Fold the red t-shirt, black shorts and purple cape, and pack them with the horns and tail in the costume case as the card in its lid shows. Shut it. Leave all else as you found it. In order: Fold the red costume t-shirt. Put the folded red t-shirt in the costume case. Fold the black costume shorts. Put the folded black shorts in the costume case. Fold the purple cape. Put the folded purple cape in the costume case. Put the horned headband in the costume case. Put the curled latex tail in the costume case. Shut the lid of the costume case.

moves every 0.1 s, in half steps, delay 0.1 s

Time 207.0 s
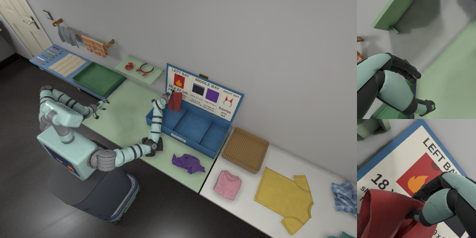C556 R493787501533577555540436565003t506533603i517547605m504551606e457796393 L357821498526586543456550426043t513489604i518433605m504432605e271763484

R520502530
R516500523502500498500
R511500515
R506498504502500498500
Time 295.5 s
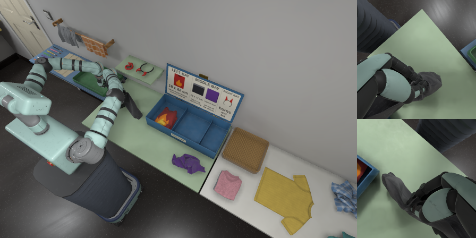C556 R410766486548572550458569441000t509541600i519545604m504551605e422696415 L370766510522572566533431565000t513461602i519455606m504456605e304697478

R518506529513500489500 L516504529517500491500
R516510527515498489500 L516510527515500491500
R513512519513498493500 L511512519513500493500
R507514509506500496500 L507512509
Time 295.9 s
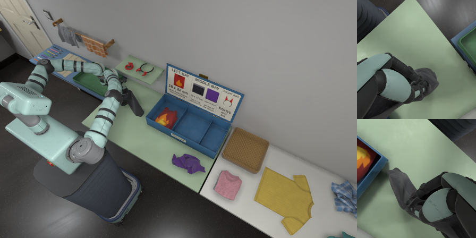C556 R414769494553563557464577448000t509541600i519545604m504551605e418701416 L373769518526563574528422556000t513460602i519455606m504456605e305701478

R502514500504500498500 L504516500504500498500
R498520494 L498522494
R497528490 L495526490
R495532486 L495530488
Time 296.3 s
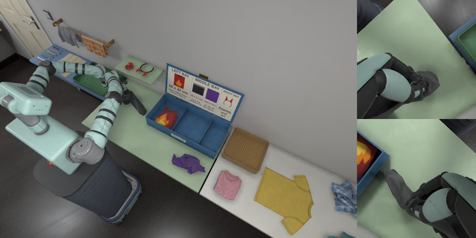C556 R414773494553562558464579449000t509541601i519545604m504551605e417703417 L373773518526561574528421555000t513460602i519455606m504456605e306703478

R493534483 L493534485
R491534481 L491534481
R488534477 L488534477
R486534471e500506500 L486534473
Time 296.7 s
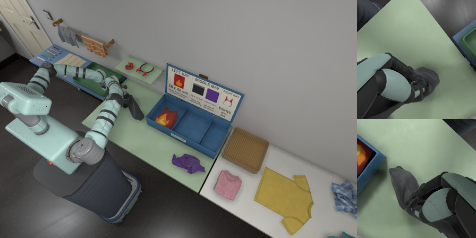C556 R412783491553561558464579450000t509541601i519545604m504551605e418708416 L371783515526561575528421555000t513460602i519455606m504456605e304708478

R484536467e498502500 L484536469
R481536464e500508500 L481536464
R479536462e500510500 L479538462
R481536462 L481536464m500510494
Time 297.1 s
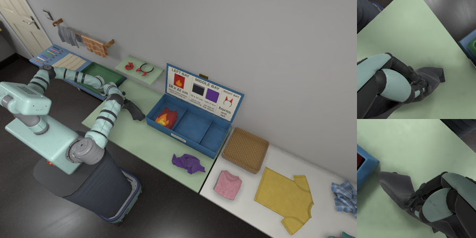C556 R408790484553561558465579450000t509541601i519545604m504551605e418708416 L368790509526561575528421555000t513460602i519455606m504456605e302711478

R483536465 L481534464
R483536465 L481536464
R483534465498500500500 L482536467498500500500t504477487m503509495
R481534464496500502500 L482534467
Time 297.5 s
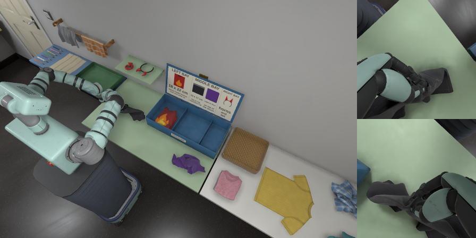C556 R404799477553561558465579449000t509541601i519545604m504551605e418710416 L363799501526561574528421555000t513460602i519455606m501457604e300715478

R481534464 L480534466496500502500
R480534466496500504500 L480534466496500504500e500514498
R481534464494500504500e506536494 L481534464496500504500
R483532465496500504500e506532494 L483532465494500502500
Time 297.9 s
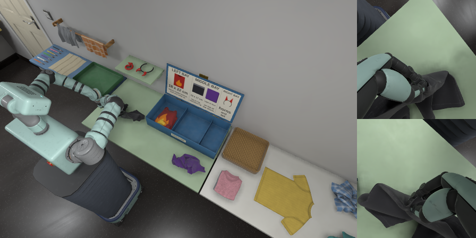C556 R399809469552565556463576446000t509541600i519545604m504551605e417716416 L358809493525564572529424558000t513460602i519454606m503457605e298721477

R483532465496500504500 L483532465494500502500
R481532464496500504500 L481532464496500504500
R482532467496500504500 L480530466496500504500
R481530464e500528494 L480528466496500502500
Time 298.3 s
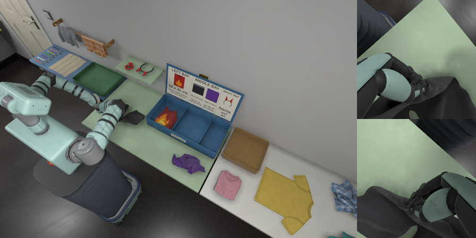C556 R395816463550568554461573444000t509541600i519545604m504551605e417719415 L355816487524567570531426560000t513460602i519454606m503457605e297724476

R481528464498500502500e503532492 L481528464496500502500
R483528465e498530494 L480528466
R482526467e494524496 L482526467
R482526467e496528494 L482526467
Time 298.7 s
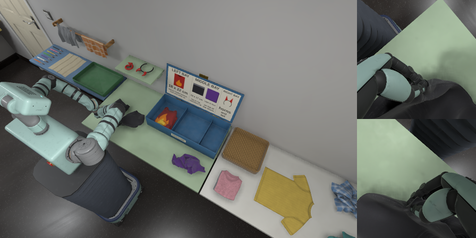C556 R391823455550569553460572443000t509541600i519545604m504551605e417725414 L350823480523569568531428562000t513460602i519454606m503457605e296729475

R482524467e501534490 L480526466
R480524466e503538486 L482524467
R482524467e503542484 L482522467
R482522467e503542482 L482522467
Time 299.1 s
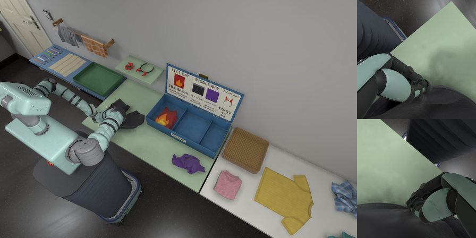C556 R386830448550569553460572443000t509541600i519545604m504551605e417734411 L346830472523569568531428562000t513460602i519454606m503457605e294735473

R482522467e503540482 L482522467
R482522467e501540480 L482522469
R482522469e502540478 L482520469
R482518469e500540478 L482518467
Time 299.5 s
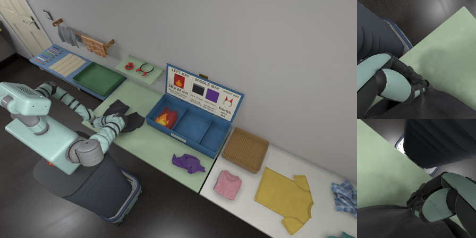C556 R383834442550569553460572443000t509541600i519545604m504551605e418741408 L342835466523569568531428562000t513460602i519454606m503457605e292739471

R484518469e500540478 L482518469
R488514475e500532480 L486514475
R491510481e499522486 L491508481
R495502490e499512492 L495502490
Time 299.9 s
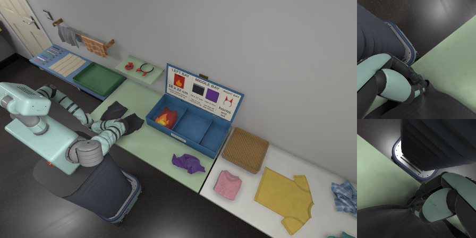C556 R379839436550569553460572443000t509541600i519545604m504551605e418750402 L338839460523569568531428562000t513460602i519454606m503457605e290744468

R498498496e500504498
hold
hold
hold
Rt507518491i498485493m500490496
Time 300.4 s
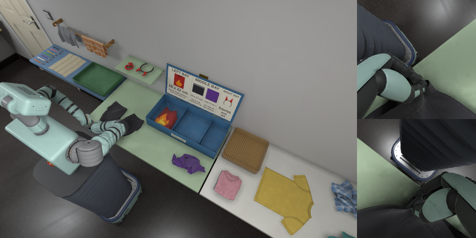C556 R379839436550569553460572443000t509541600i519545604m504551605e418751402 L338839460523569568531428562000t513460602i519454606m503457605e290744468

Rt506513494i498489495m500492496 Lt503483492i497518492m501506497
Rt506510496i499491496m500493497 Lt501497499i498507497m501500499
Rt506507498i500492497m500494497 L500498498t500507502i499500499m500496501
Rt506505499i500494498m500495498 Lt500509503i498499499
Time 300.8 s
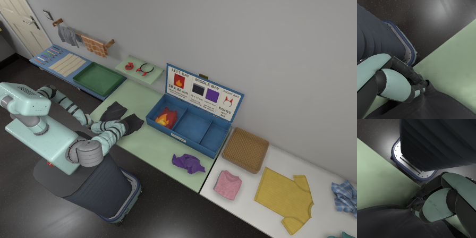C556 R379839436550569553460572443000t508541601i518546604m504551606e418751402 L338839460523569568531428562000t513460602i519454606m504456605e290744468

Rt506503500i499495498 Lt500510503i499499499m500497500
Rt506502500m500495498 Lt501510502i499498499m500497500
Rt505499501i499497499m500496499 Li500496500m500497500
Rt505493502i500501500m500497499 Lt500502500i500498500
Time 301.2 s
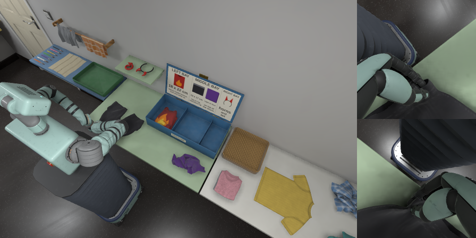C556 R379839436550569553460572443000t508540601i518546605m503552606e418750402 L338839460523569568531428562007t513471605i517452605m503451605e290744468

Rt505486503i500507501m500502500 Lt500503499i500496500m500496500
Rt505490502i500504500m500499499 Lt500500499i500498500m500498500
Rt503487501i500508500m500505500 Lt500505500i500494500m500494500
Rt501496501i500502500m500501500 L502498498t500502500i500497500m500498500
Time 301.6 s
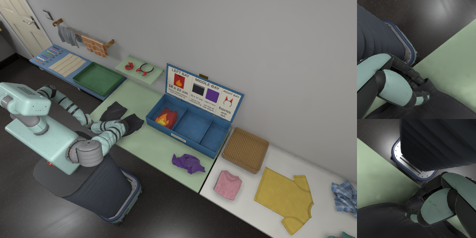C556 R379839436550569553460572443012t513527604i518552605m503552605e418750402 L338839460523569568531428562014t513474604i517447605m503447605e290744468

Rt500493500i500506500m500506500 Lt500505500i500495500m500495500
Rt499496500 Lt500504500
L500496498
hold
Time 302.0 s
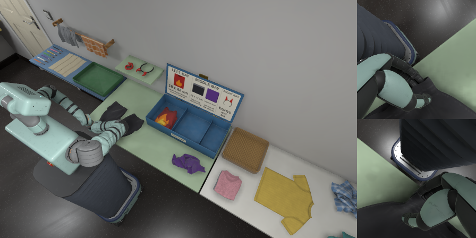C556 R379839436550569553460572443024t513521605i518557605m503557605e418750402 L338839460523569568531428562024t513479604i517443605m503443605e290744468

hold
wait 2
R499496492i500501500m500501500 L496494494i500499500m500499500
R493492485500502500500t500499500 L493490487502502502500t500501500
R489488481 L489488481
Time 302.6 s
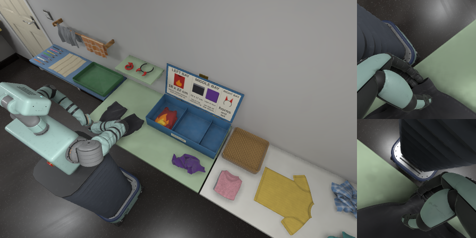C556 R378839435550569553460572443025t513520605i518558605m503558605e418750402 L338839460523569569532428562025t513479605i517442605m503442606e290744468

R488484477 L488484477
R490482477 L490480477
R491480481 L490480479
R491478481 L489478481
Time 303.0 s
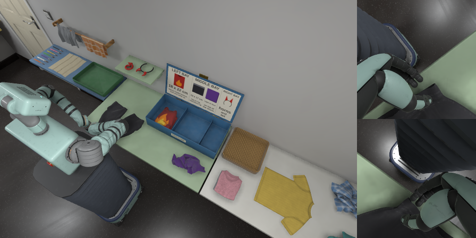C556 R376836430550569552460572443026t512520605i518559605m503559605e418749403 L335835455523569569532428561026t513480604i517442605m503441606e288743468

R489476481 L491474481
R491472483 L493472483
R493470487 L493472485
R495474490 L495474488
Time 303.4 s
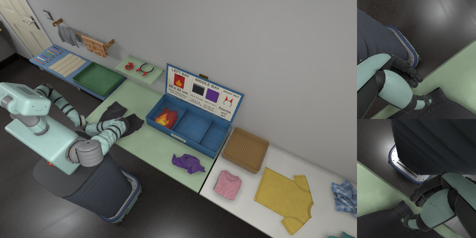C556 R374830427550569552460572444026t512520605i518559605m503559605e419747404 L333830452523569569532428561026t513480604i517442605m503441606e286742469

R497482492 L499480492
R500488494 L500488496
hold
R500498498
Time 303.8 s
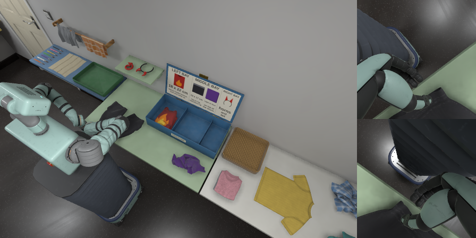C556 R373827426550569552460572443026t512520605i518559605m503559605e420745405 L332827451523569569532428561026t513480604i517442605m503441606e285740469

L500498498
R500496498i500501500m500501500 L500496498t500501500i500499500m500499500
R500488502498504504500 L498488502496496498500
R498478506497510508500t500499500i500501500m500502500 L495478508492490493500t500502500i500498500m500498500
R497466512497514510500i500501500 L495466514489484491500t500501500i500499500m500499500
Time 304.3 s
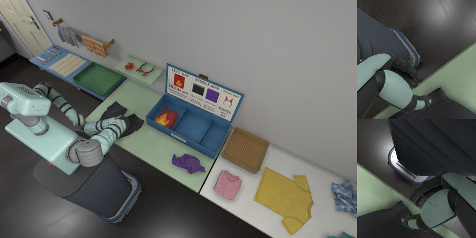C556 R373826426550570551458571443027t512520605i518559605m503559605e420744406 L332826451523570568531428563027t513480604i518441605m503441606e284739470

R497458516497518514500t500498500i500502500 L495458520485482489500t500502500i500498500m500499500
R495454520497520516500 L494454524485480485500i500499500
R495454520497520516500t500498500i500502500m500501500 L494456524487478485500t500502500i500498500m500498500
R495456520499520514500 L498456524487478485500i500499500
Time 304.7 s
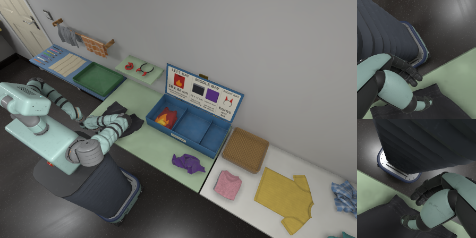C556 R371817431548577541442564449030t512518604i518561605m503561605e426739407 L330817456520575563513434574030t512482604i518439605m503439606e273726471

R495458518499522514500t500498500i500501500m500502500 L500456526487478487500t500502500i500499500
R493458518497522516500 L502458526487478487500i500499500
R493458519497522516500t500498500i500501500 L502460528487478487500m500499500
R493460519497522514500 L504458528487476489500i500499500
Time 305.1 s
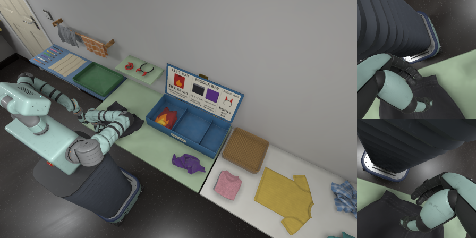C556 R370808435545583532428555458033t512516604i518562605m503563605e429735407 L330809462518579558493442581034t512484604i518438605m503438606e266716469

R493460519495522512500t501498500i500502500m501501500 L504460528489474491500t500501500i500499500m500498500
R493460519495524512500 L506462531489476491500i500499500
R491462519497524514500m500502500 L508462531487476489500t500502500i500498500
R491464519497522514500t500499500 L510462533487474489500
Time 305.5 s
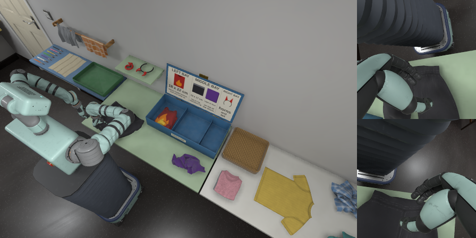C556 R368801439542588522418548469036t513515604i518564605m504563605e430732408 L331801468514583554476450583036t512485604i518437605m503436606e264710468

R491464519497522514500t500499500i500501500 L511462535487476489500m500499500
R491462519497522514500m500501500 L513462537487476489500
R490462521497524514500t500498500i500501500m500501500 L515464539489476489500t501501500i500499500m500498500
R490464521497522516500i500501500 L515464541489476487500
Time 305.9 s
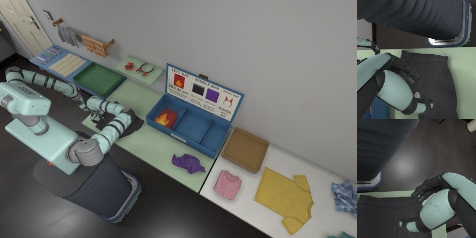C556 R365794444536593513409538483038t513514604i518565605m503565605e432729408 L333794477511587547456462581038t512486604i518435605m503435606e261705467

R489466519499522516500i500501500m500501500 L517464541487476485500t500502500i500499500
R489466519499522514500i500501500 L517466543487478485500i500499500
R489466519497522514500t500499500i500501500m500501500 L519466546487478485500i500499500
R488468521499520516500i500501500 L521466546487478485500t500501500i500499500
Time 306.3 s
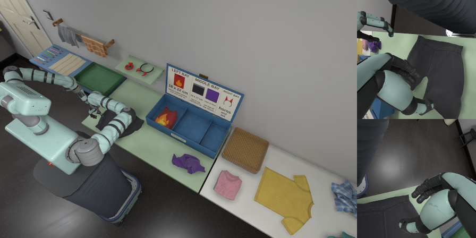C556 R362785449525597504403525501041t513513604i518566605m503566605e433727409 L337785488513591540436477573041t513488604i518434605m503434606e261703466

R488468521499520516500t500499500i500501500m500501500 L521466546489480485500t500501500i500499500m500499500
R489468519499520516500i500501500 L522468548489480483500i500499500
R487470519499520516500t500499500i500501500m500501500 L524470548487482483500i500499500
R489476515499516512500 L519476540491486487500
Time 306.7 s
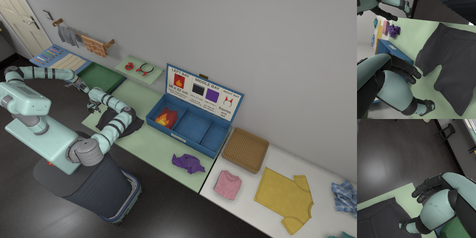C556 R359780454515599500402515514042t513512604i518567605m503567605e433727408 L342780498517592534425490565043t512488604i518433605m503433606e262704467

R493482510499510508500 L514482527495490490500e513504509
R496490504500506506500 L509488513498494494500e506500502
Le500502500
L500496494500500500500
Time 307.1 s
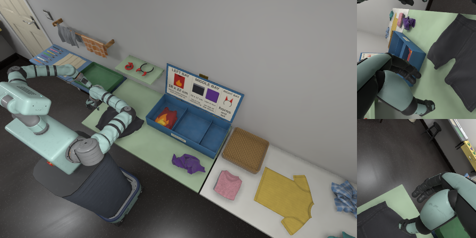C556 R357776457508600498403508523043t513511604i518567605m503567605e433727409 L345776505522593530419500559043t512488604i518433605m503433606e264706468

R502496496
hold
L500498498
hold
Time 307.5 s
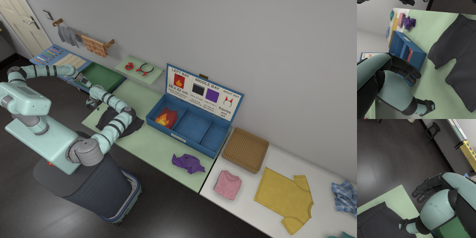C556 R357776457508600498403508523043t513511604i518567605m503567605e433727409 L345776504522593530419500559043t512488604i518433605m503433606e264706468

R500500496 L500500496
R500510496e498516500 L500508496e496530498
R500522496e498528502 L500520496e492556497
R500532496e500540504 L500534498e492568497
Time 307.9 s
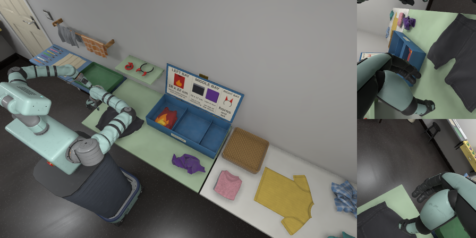C556 R357777457508600498403508523043t513511604i518567605m503567605e433728408 L345777505522593530419500559043t512488604i518433605m503433606e263708468

R500540498e500546504 L502542498e494572498
R502548498e500552504 L502548498e496576498
R502546498e500548504 L500544498e496570498
R500536496e502542506 L500536496e498556500
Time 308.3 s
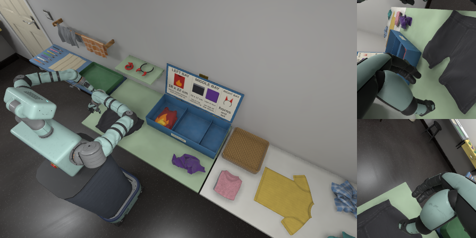C556 R357788457508600498403508523043t513511604i518567605m503567605e433738409 L345788505522593530419500559043t512488604i518433605m503433606e262724467

R500534496e502540506 L500536494e498554500
R500536496e502542506 L500536496e500554502
R500536496e502540506 L502534498e500552502
R502534498e503538508 L500534498e500550502
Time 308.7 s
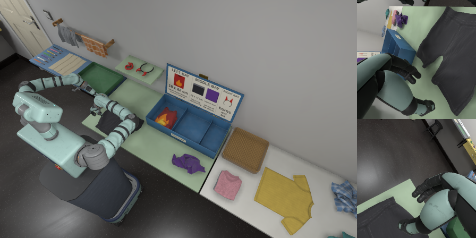C556 R357797457508600498403508523043t513511604i518567605m503567605e434748410 L345797505522593530419500559043t512488604i518433605m503433606e261736467

R502534498e503540508 L500534496500500502500e500550502
R500536496e503542508 L502536496e500550502
R500534496e503540508 L502534498e500548502
R500532498e503538510 L500532498e498548502
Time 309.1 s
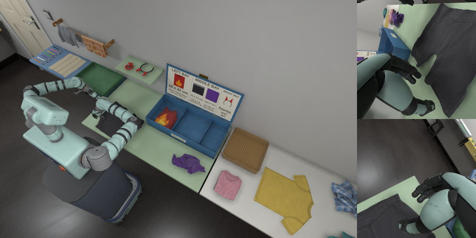C556 R357807457508600498403508523043t513511604i518567605m503567605e436759412 L345807505521593530419500559043t512488604i518433605m503433606e260750467

R500532498e503538510 L500532496e498548502
R500534496e505540510 L500532496e498550502
R500534496e505540512 L500534498e498552502
R500530498e507536515 L500528498e496550502
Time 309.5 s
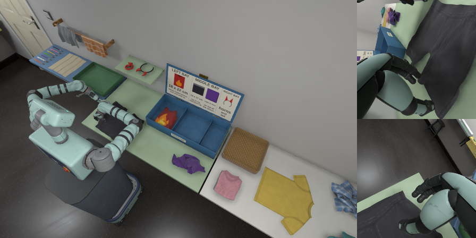C556 R357814457508600498403508523043t513511604i518567605m503567605e437765413 L345814505521593530419500559043t512488604i518433605m503433606e259758467

R500518498e507526513 L500518498500500498500e496542502
R500506496e503510508 Le498528500
L500496496
hold
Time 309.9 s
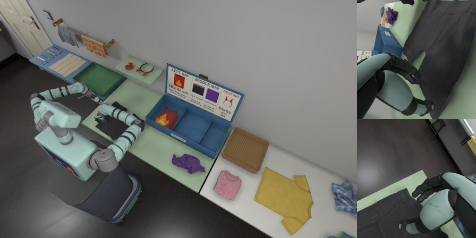C556 R357819457508600498403508523043t513511604i518567605m503567605e438771416 L345819505522593530419500559043t512488604i518433605m503433606e258766468

R500498496
hold
hold
R492504503500504500500 L508504505498500502500
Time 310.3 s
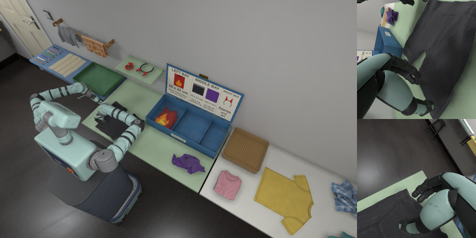C556 R357818457508600498403508523043t513511604i518567605m503567605e438770416 L345818504522593530419500559043t512488604i518433605m503433606e258766467

R477508508500512498500 L515508515494500502500
R461514517500520498500 L522516526490502503500
R448518522500526498500 L530522534486502505500
R448522524500528498500 L531526536486502505500
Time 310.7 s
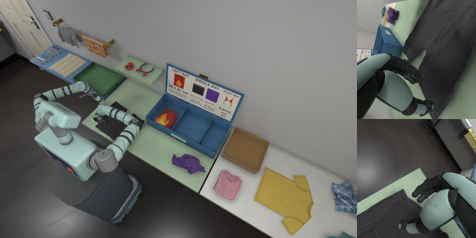C556 R350821460509600496406510533043t513511604i518567605m503567605e430771419 L349822509521595524420503560043t512488604i518433605m503433606e267771472

R452524522500526500500 L528526532486502505500
R463522515502522500500 L522524524490500503500
R475524508502516500500 L519524515492500503500
R484524505502514500500 L513524511494500504500
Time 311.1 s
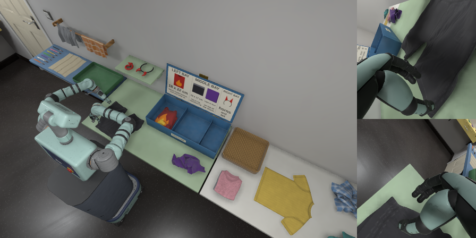C556 R341826464509599494413511548043t513511604i518567605m503567605e422772421 L354827516519597514420507560043t512488604i518433605m503433606e277775476

R488526503502512500500e480508500 L509524509496500504500
R490526501500510500500e482496505 L508524507496500504500
R494526502500508500500e484490505 L508524505496500502500
R494528502502506500500e484490505 L508524503496500502500
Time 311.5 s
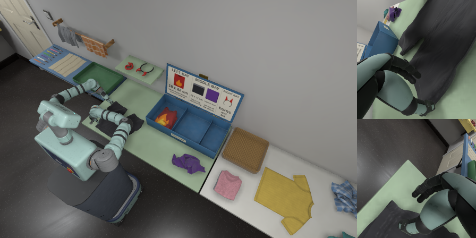C556 R338832466509599494418511556043t513511604i518567605m503567605e417773421 L356833518516598509420508560043t512488604i518433605m503433606e284779478

R496528502502506500500e484500503 L506522502498500502500
R498524498e488510499 L502520500
R500516496 L502512498500500502500
R500508496 L500506498
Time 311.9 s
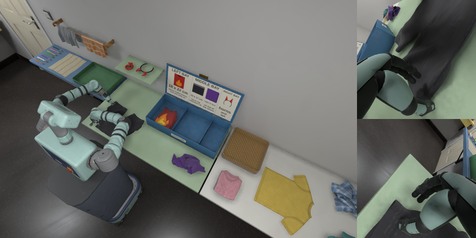C556 R337839466509599494420511560043t513511604i518567605m503567605e414772422 L357839519515599506421508560043t512488604i518433605m503433606e289781478

L500500496500500500500
hold
L500496498
hold
hold
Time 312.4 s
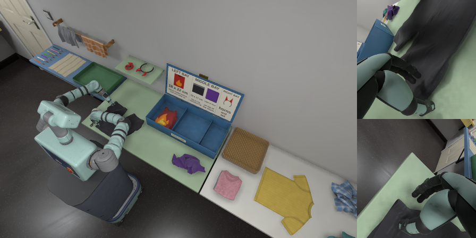C556 R337840466509599494420511560043t513511604i518567605m503567605e414773422 L357840519515599506421508560043t512488604i518433605m503433606e290782478

R500500498 L500500496
R500504498 L500504496
R500506496 L500506498
R502508496 L500506498
